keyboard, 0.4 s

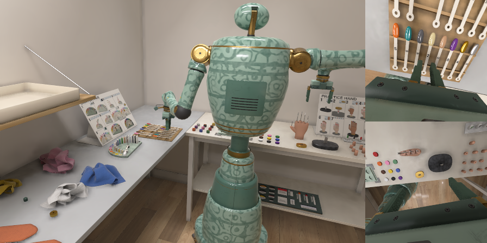R 831 362 1509, 0 100 0, 97 0 -23, 110. L -83 602 1621, -1 100 1, 29 0 96, 20. Base. Camera 654, 1 32 95, 100 -2 0

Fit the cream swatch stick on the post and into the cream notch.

L> f1
